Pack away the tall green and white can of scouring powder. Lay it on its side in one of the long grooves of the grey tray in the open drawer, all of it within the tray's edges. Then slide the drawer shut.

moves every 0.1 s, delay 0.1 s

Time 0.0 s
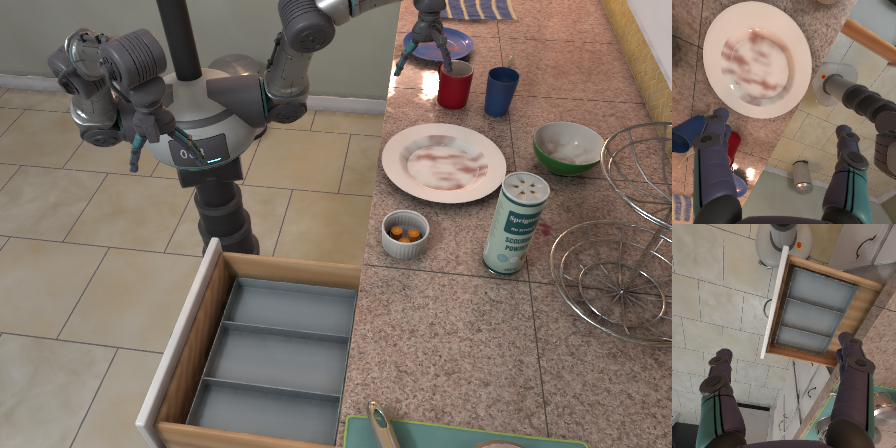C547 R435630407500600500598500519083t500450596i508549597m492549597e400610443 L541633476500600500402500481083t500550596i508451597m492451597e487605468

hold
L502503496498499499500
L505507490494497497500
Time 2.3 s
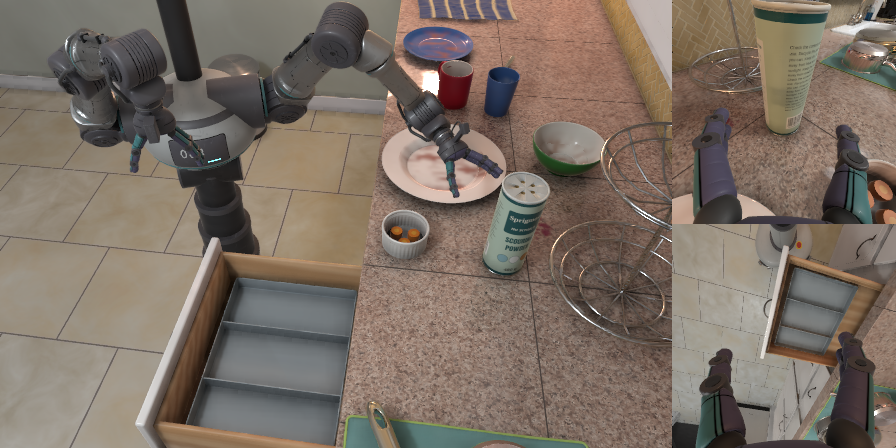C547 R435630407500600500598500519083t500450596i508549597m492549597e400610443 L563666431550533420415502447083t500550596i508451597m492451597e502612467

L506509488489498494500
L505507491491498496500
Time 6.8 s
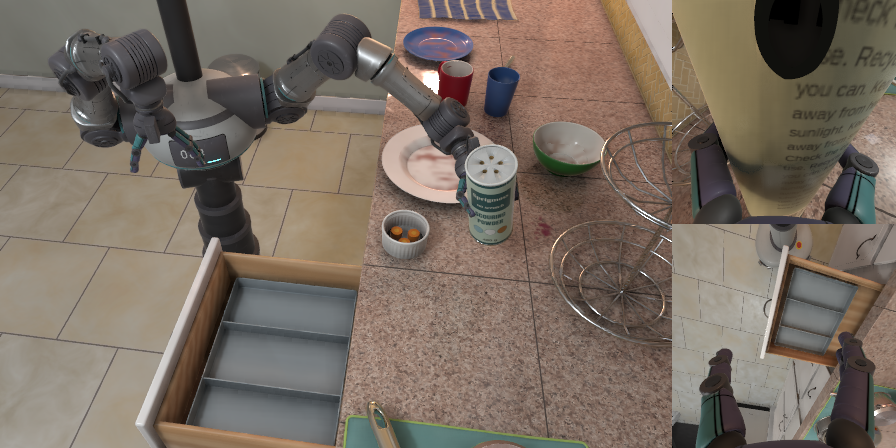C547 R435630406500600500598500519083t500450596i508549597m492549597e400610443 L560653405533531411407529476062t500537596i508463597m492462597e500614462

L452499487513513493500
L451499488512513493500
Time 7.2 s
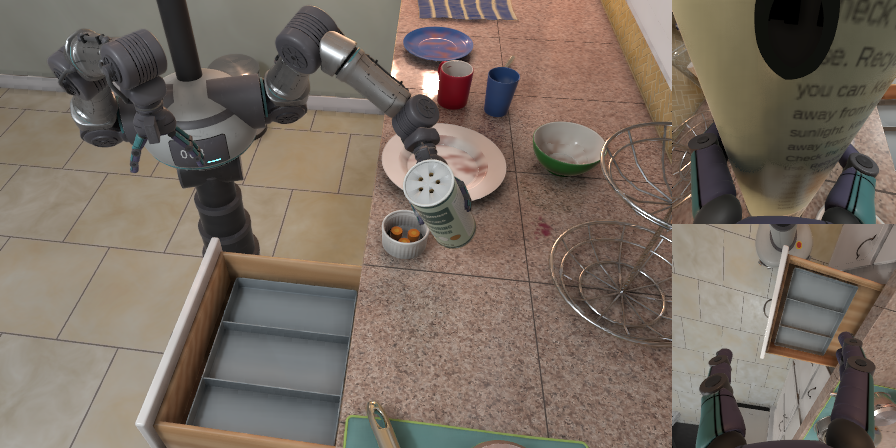C547 R435630406500600500598500519083t500450596i508549597m492549597e400610443 L536653399518547413410543505063t500537596i508463597m492462597e482608459

L452500487512513492500e464499493
L452499487512514492500e463502493
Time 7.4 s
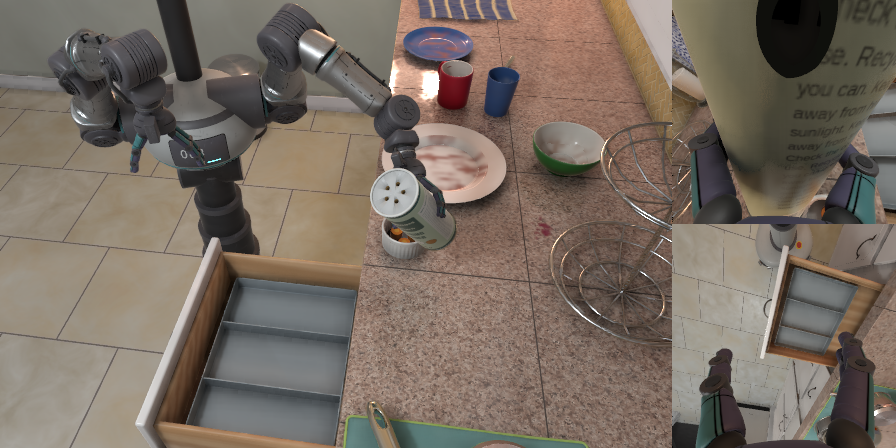C547 R435630406500600500598500519083t500450596i508549597m492549597e400610443 L528653397514551415413547514063t500537596i508463597m492462597e479608459

L452499487512514492500e468501499
L452500488512513492500e476498506
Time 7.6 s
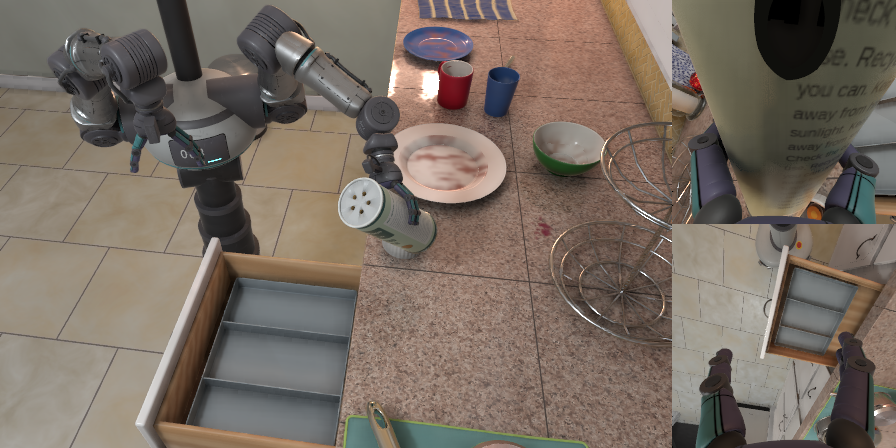C547 R435630406500600500598500519083t500450596i508549597m492549597e400610443 L518654394509558419418550527063t500537595i508463597m492462597e470608457

L454502489511513491500e483497508
L457503489511513491500e487498506
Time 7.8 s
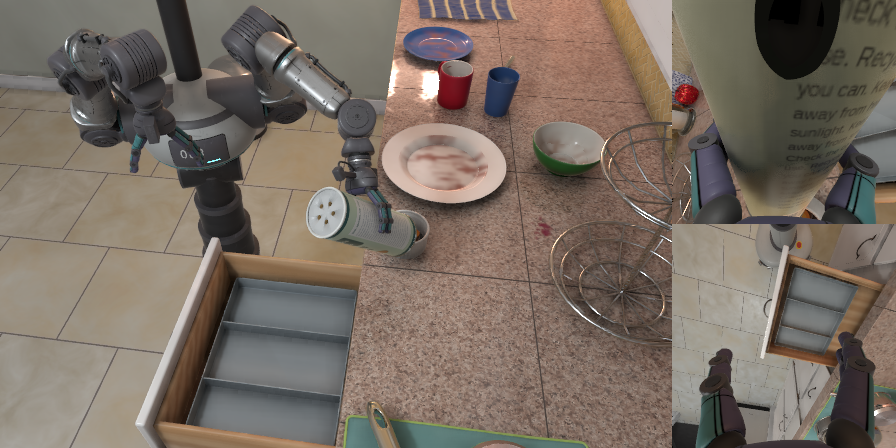C547 R435630406500600500598500519083t500450596i508549597m492549597e400610443 L507654392505565424424552540063t500537595i508463597m492462597e465608458

L461506489511513491500e489501501
L464510490511513491500e490504497
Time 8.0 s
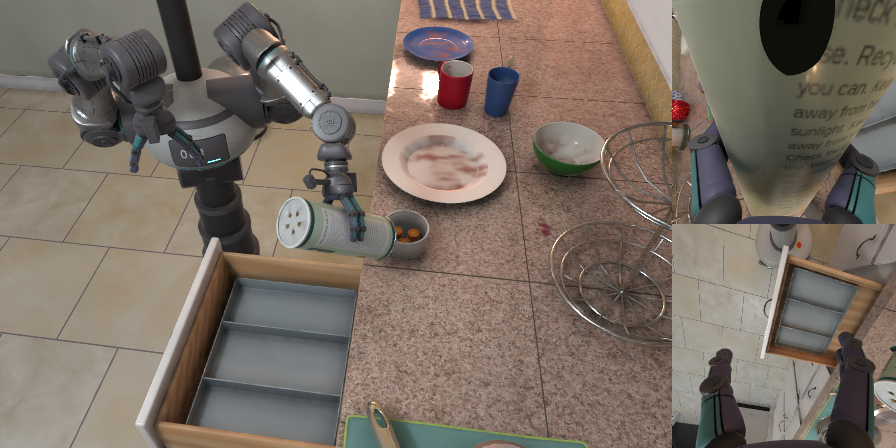C547 R435630406500600500598500519083t500450596i508549597m492549597e400610443 L498655389502570429433554551063t500537595i508463597m492462597e462608460

L467515492511513492500e493506494
L470518493512513492500e495507492
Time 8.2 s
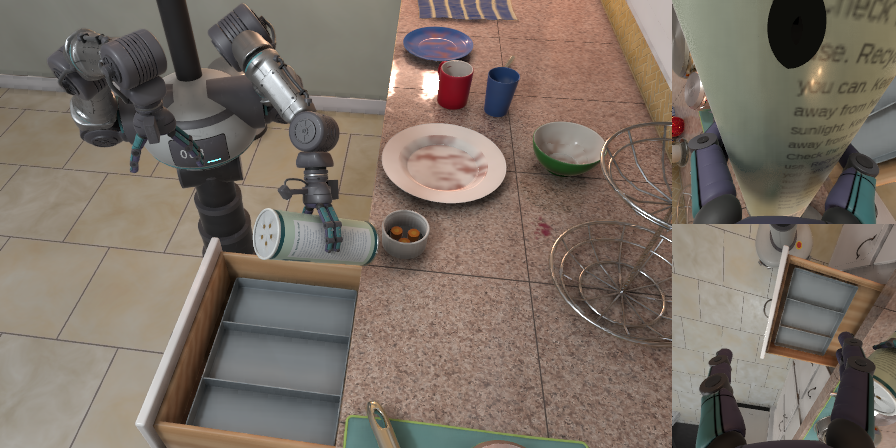C547 R435630406500600500598500519083t500450596i508549597m492549597e400610443 L488659387501577436445553564063t500537595i508463597m492462597e459609459

L474521493512513491500e497508489
L477524494511513491500e498509487
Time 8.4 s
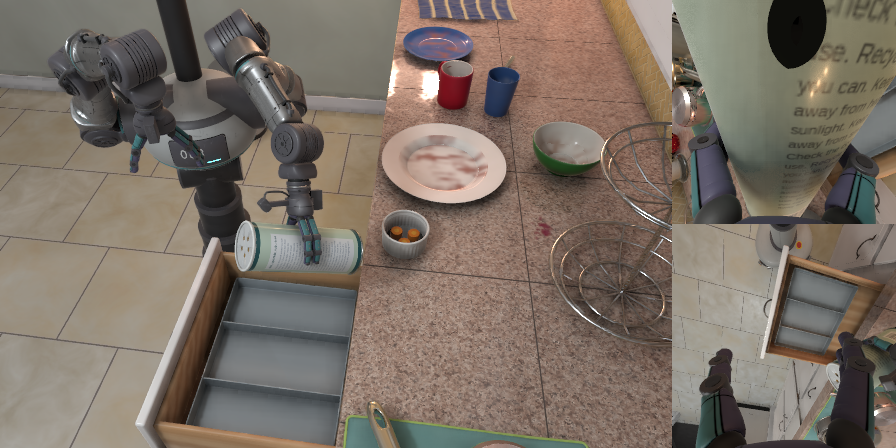C547 R435630406500600500598500519083t500450596i508549597m492549597e400610443 L482663386500582443455550574063t500537595i508463597m492462597e458611457

L480527495511513492500e500511485
L482530496512513492500e501514484
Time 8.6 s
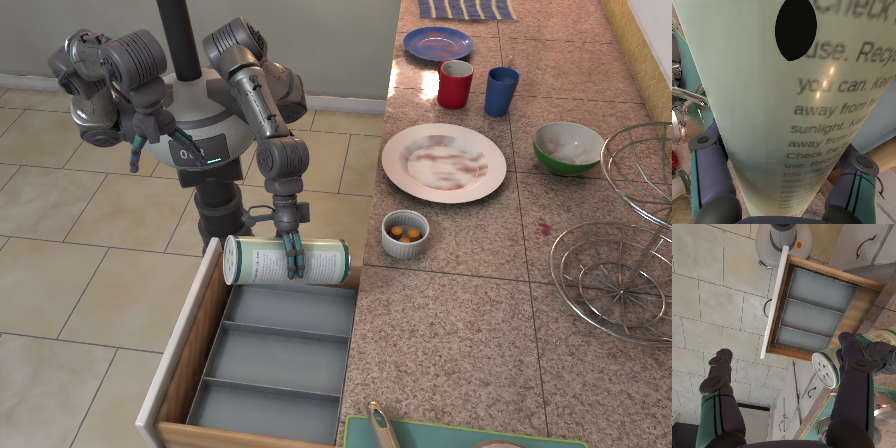C547 R435630406500600500598500519083t500450596i508549597m492549597e400610443 L478668385501586448463548580063t500537595i508463597m492462597e458612455

L485533496512513492500e502516482
L487534496512513492500e503518481
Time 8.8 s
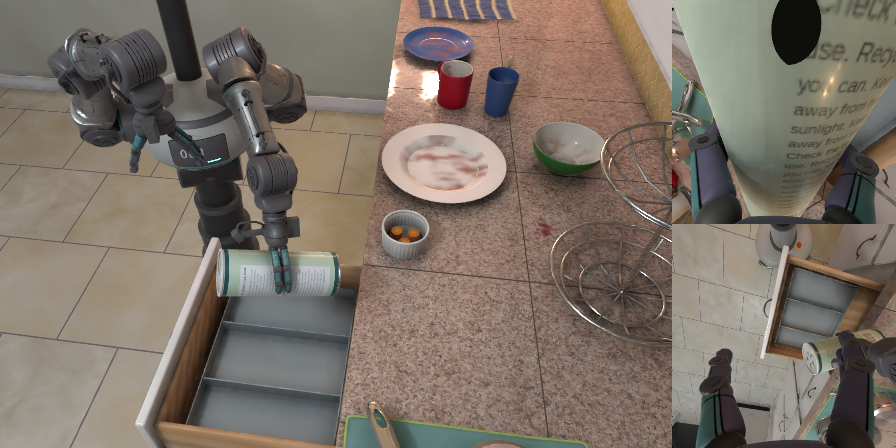C547 R435630406500600500598500519083t500450596i508549597m492549597e400610443 L474675384501590456474543587063t500537595i508463597m492462597e458615452

L489537497512513491500e504521481
L491539498511513491500e504524481
